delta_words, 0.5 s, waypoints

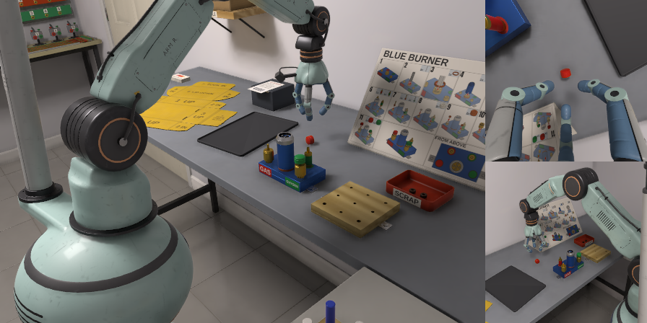R 158 445 1118, -1 100 0, 33 1 94, 44, tips 0 -30 147, 26 15 147, -26 15 146. Base. Camera 1404, -4 46 88, 100 9 0

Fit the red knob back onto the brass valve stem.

R left 6 down 33 near 2 cw 34 open 1t500500500i500500500m500500500 B500500500
